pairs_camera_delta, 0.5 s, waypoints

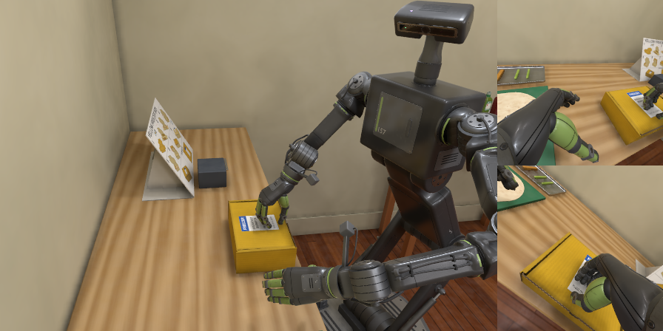R 78 171 1113, 7 90 42, -96 17 -21, 22, tips 15 28 124, 21 65 125, 4 66 126, -12 65 121, -28 67 109. L 102 263 864, -9 30 95, 99 -3 11, 96, tips 15 12 123, 21 -106 124, 4 -107 125, -13 -107 122, -28 -104 102. Base. Camera 1565, 2 -88 -47

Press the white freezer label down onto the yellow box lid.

R: position x=+18 y=+3 z=+5 rotation rx=+0.2 ry=+0.3 rz=-0.8 grip=+1 thumb thumb_x=+0 thumb_y=-1 thumb_z=+0 index index_x=+0 index_y=+1 index_z=+1 middle middle_x=-1 middle_y=+0 middle_z=+1 ring ring_x=+0 ring_y=+2 ring_z=+0 | L: position x=+0 y=+0 z=+0 rotation rx=+0.5 ry=-0.2 rz=+0.3 thumb thumb_x=+0 thumb_y=+0 thumb_z=+0 index index_x=+0 index_y=+0 index_z=+0 middle middle_x=+0 middle_y=+1 middle_z=+0 ring ring_x=+0 ring_y=-1 ring_z=+0 little little_x=+0 little_y=+0 little_z=+0 | base forward=+0 left=+0 turn_left=+0.0
